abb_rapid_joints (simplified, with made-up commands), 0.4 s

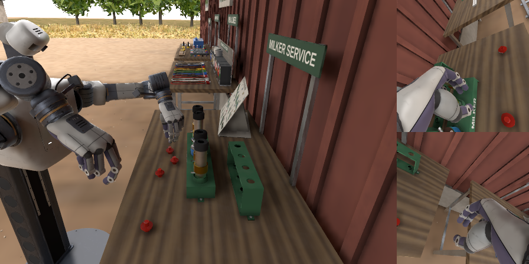R joints 127 67 -96 112 -92 85 -135, 504 -305 334, -1 -1 -100, 100 0 -1, 24, tips 15 27 124, 24 66 125, 6 67 125, -10 40 66, -21 39 59. L joints 78 53 -61 118 81 -74 19, 501 139 206, 2 -1 -100, -71 71 -2, 29, tips 15 -25 124, 23 -69 126, 7 -69 125, -10 -40 66, -21 -39 59. Torso joints 580. Base. Camera 797 -680 641, -20 88 -43, 97 22 1
T_ROB_R: MoveAbsJ [127.3,66.9,-96.0,111.8,-91.7,85.2,-135.5], v10, fine, tool0;
T_ROB_R: g_MoveTo 24.4;
T_ROB_R: Set_thumb [14.9,27.1,124.5];
T_ROB_R: Set_index [24.1,66.3,125.0];
T_ROB_R: Set_middle [6.2,66.6,124.9];
T_ROB_R: Set_ring [-9.5,40.4,65.8];
T_ROB_R: Set_little [-21.1,39.1,59.3];
T_ROB_L: MoveAbsJ [78.3,53.1,-61.0,118.4,80.8,-74.4,18.5], v10, fine, tool0;
T_ROB_L: g_MoveTo 29.1;
T_ROB_L: Set_thumb [15.2,-24.7,124.4];
T_ROB_L: Set_index [23.5,-68.9,125.5];
T_ROB_L: Set_middle [6.6,-68.8,125.4];
T_ROB_L: Set_ring [-9.5,-39.9,65.9];
T_ROB_L: Set_little [-20.9,-39.0,59.3];
Set_torso [580.2];
Set_base [0.0,0.0,0.0];

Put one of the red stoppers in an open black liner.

T_ROB_R: MoveAbsJ [127.3,67.0,-96.1,111.9,-91.8,85.1,-135.5], v10, fine, tool0;
T_ROB_R: Set_thumb [14.4,26.7,124.5];
T_ROB_R: Set_index [24.1,67.3,125.8];
T_ROB_R: Set_middle [6.2,66.7,124.8];
T_ROB_R: Set_ring [-9.6,40.4,65.9];
T_ROB_R: Set_little [-20.9,39.1,59.4];
T_ROB_L: MoveAbsJ [66.2,61.0,-64.4,128.6,71.7,-65.7,20.7], v300, fine, tool0;
T_ROB_L: g_MoveTo 29.2;
T_ROB_L: Set_thumb [15.0,-24.0,124.1];
T_ROB_L: Set_index [23.4,-69.0,125.5];
T_ROB_L: Set_middle [6.5,-68.9,125.4];
T_ROB_L: Set_ring [-9.6,-40.3,66.1];
T_ROB_L: Set_little [-21.6,-39.1,58.9];
